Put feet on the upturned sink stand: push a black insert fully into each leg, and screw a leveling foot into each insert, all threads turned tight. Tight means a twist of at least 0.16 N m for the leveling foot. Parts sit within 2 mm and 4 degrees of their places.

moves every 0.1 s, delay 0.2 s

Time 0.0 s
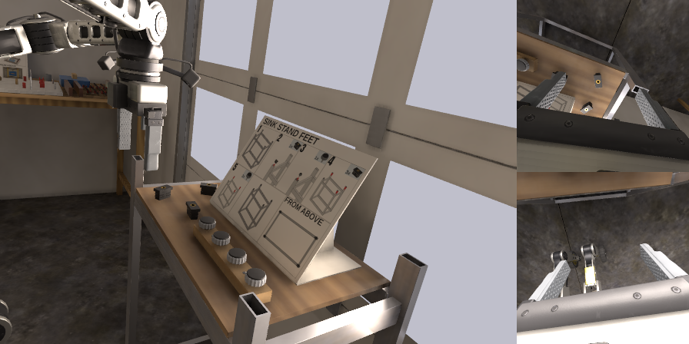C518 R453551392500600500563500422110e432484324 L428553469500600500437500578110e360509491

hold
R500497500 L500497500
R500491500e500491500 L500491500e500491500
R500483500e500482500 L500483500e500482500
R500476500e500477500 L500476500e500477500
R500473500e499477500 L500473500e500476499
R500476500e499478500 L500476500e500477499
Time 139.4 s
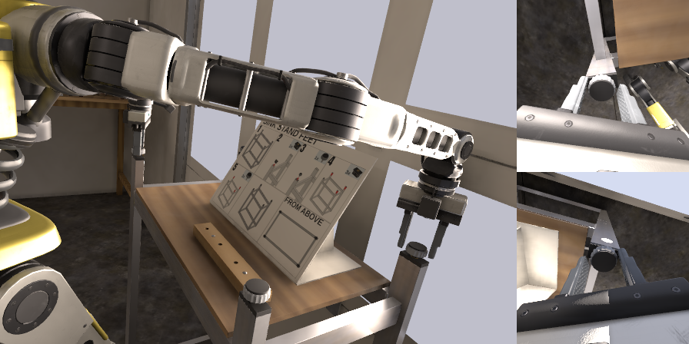C518 R589582401500600500590500457047e526516368 L419583506500600500524500403046e348516500

R500500500500444500500 L500500500500444500500
R500500500500444500500 L500500500500444500500
R500500501500444500500 L500500500500444500500e499500500
R500500500500444500500 L500500500500444500500
R500500500500444500500 L500500500500444500500
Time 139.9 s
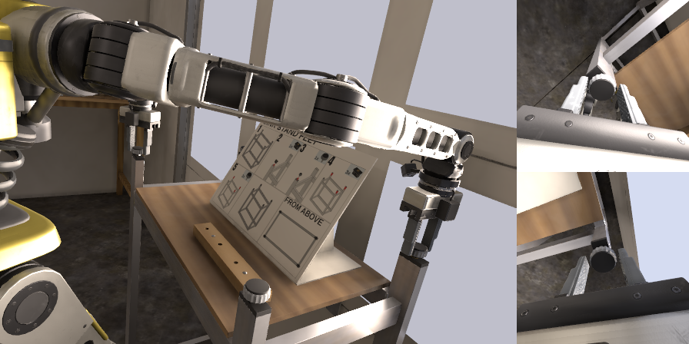C518 R590582401500600500583500555047e526517368 L419583506500600500596500471046e348517500

R500500500500444500500e500496499 L500500500500444500500
R500500500500444500500 L500500500500444500500e500500500
R501499500501444500500 L500500500500444500500
R500500500501448500500 L500500500500448500500
R500501500500467500500 L500501500499467500500
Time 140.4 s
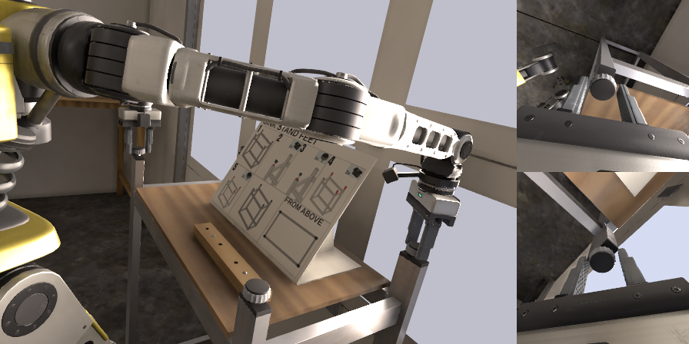C518 R590582401500600500495500600047e526516368 L419583506500600500574500568046e348518500

hold
L500500500500498500500
R500500500500500500484 L499500500500500500484
hold
hold
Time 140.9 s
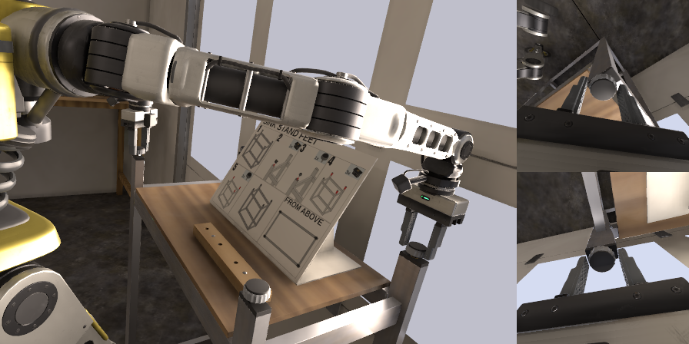C518 R590582401500600500448500585047e526516368 L419583506500600500532500595046e348518500

hold
R500500500500504500500 L500500500500504501500
R500500500500523500500 L500500500500523501490
R500500500500543500490 L500500500500543500500
R499501500500553500500 L500500500500552500500
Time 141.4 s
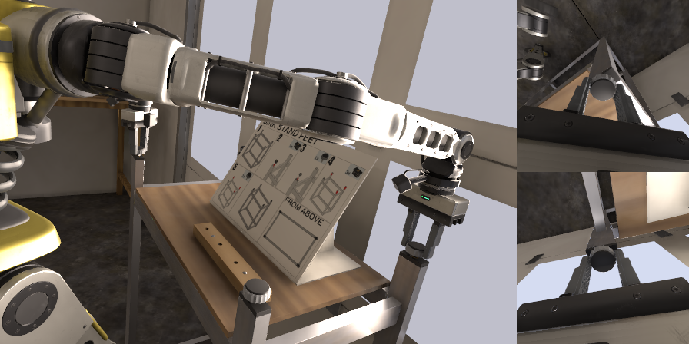C518 R590582401500600500449500586038e526516368 L419583506500600500534500594037e348519500

R499501500500554500500 L500500500500554500500e502494501
R499501500500554500500 L500500500501555500500
R499500500500555501500 L500500500501555500500
R499500501500555501500 L500500500500555500500
R499501501500555501500 L501500500500555500500
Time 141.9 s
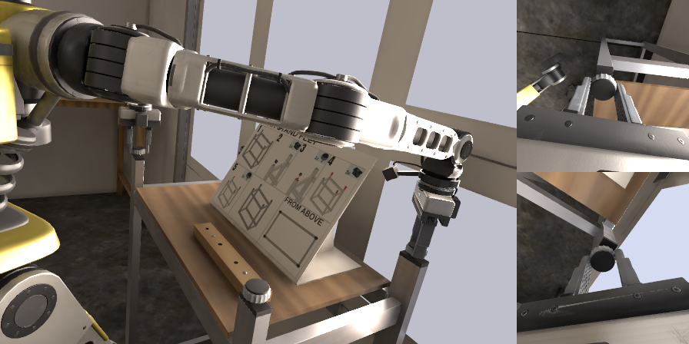C518 R590582401501600500536499593038e526517367 L419583506500600500595500531037e348517500

R499501501500555501500e499497503 L501500500500555499500
R499500501500554501500 L501500500500555499500
R499500501500554500500 L501500500500555499500
R499500501500555500500 L501500500500555499500
R499500501501555501500 L501500500499556500500
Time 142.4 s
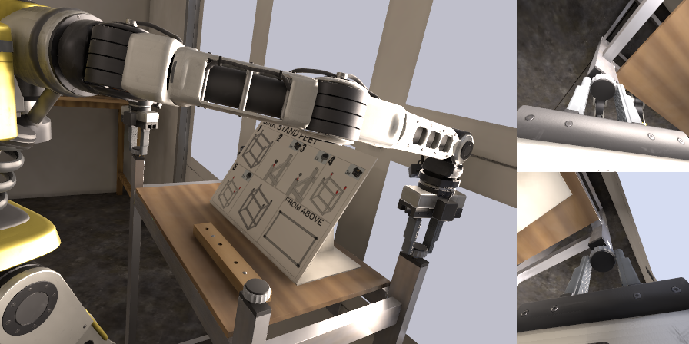C518 R590582401500600500598500519038e526516368 L419583506499600500577500436037e348516500

R499500501501552501500 L501500500499554500490
R499501500500534500500 L501500499500534500490
R499501499500515500500 L500500499500514500490
L500500499500505500490
hold
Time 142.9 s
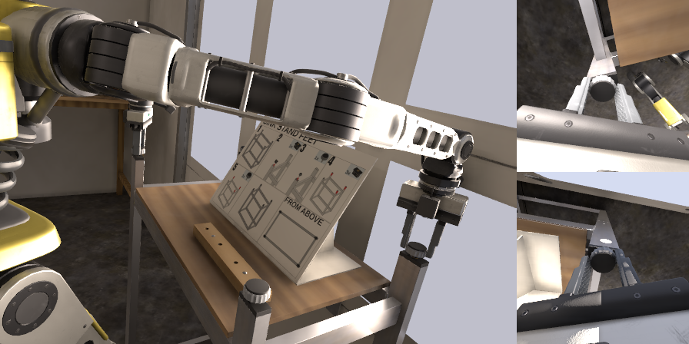C518 R590582401501600500578499438038e526516368 L419583506500600500502500400038e348516500

R499501500500502501500
hold
hold
R499501500500502501520 L500500499499502500520
hold
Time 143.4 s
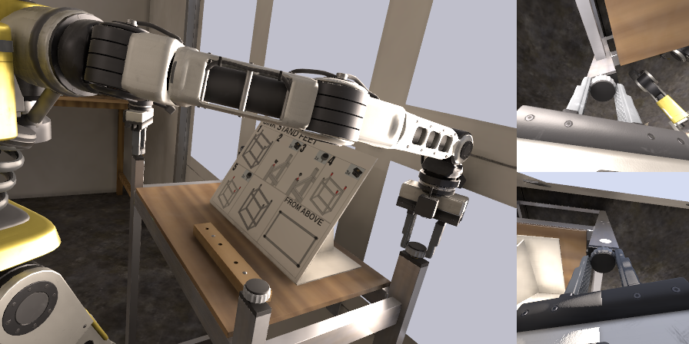C518 R590582401501600500577500436038e526517368 L419583506499600500500500400037e349516500

R500500499 L500500500500501500500
hold
R500498500 L500499501
R500491500 L500490501
R500482500 L500478500
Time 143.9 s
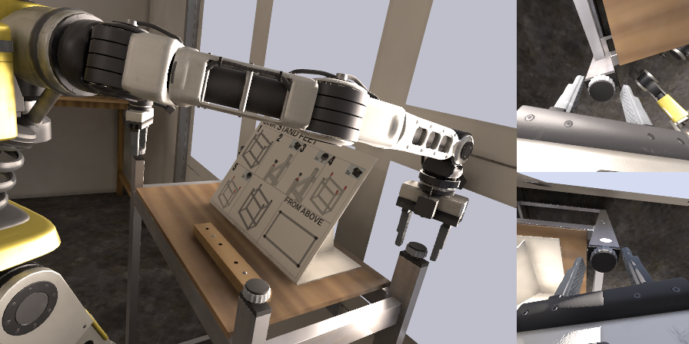C518 R590583401500600500576500435058e526517368 L419583505499600500498500400057e349516500

R500472500 L499464500
R500467500 L499456500
R500469499 L500459500
R500476500 L500469500e499483499
R500487500 L500483500
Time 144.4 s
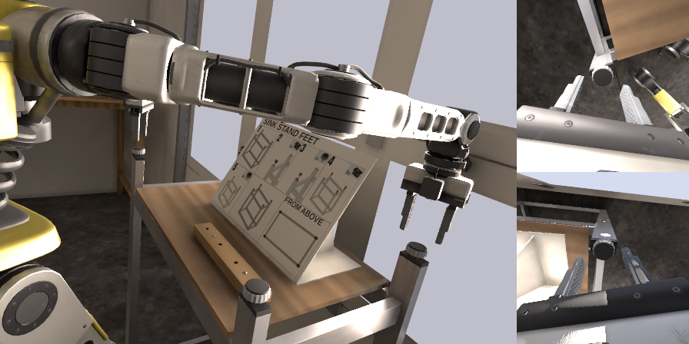C518 R590572401500600500576500435058e526513366 L419569506500600500498500400057e347510500

hold
hold
hold
hold
hold
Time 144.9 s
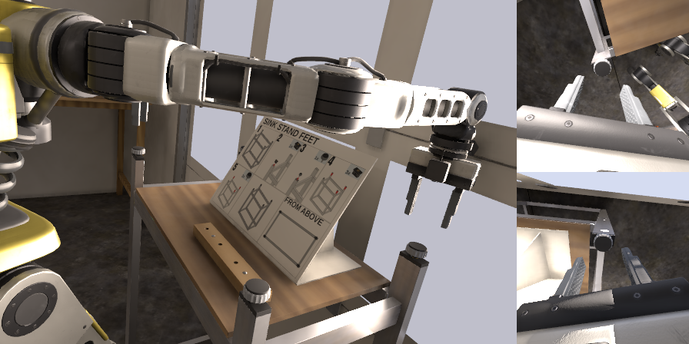C518 R590565401500600500576500435058e526512366 L419561506500600500498500400057e347505500

hold
hold
hold
hold
hold
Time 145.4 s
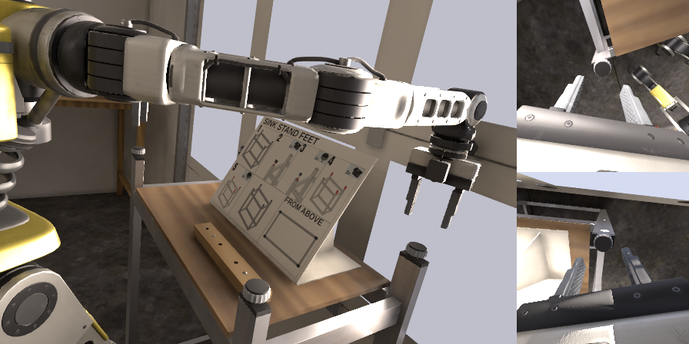C518 R590565401500600500576500435058e526512366 L419561506499600500498500400057e347505500

done
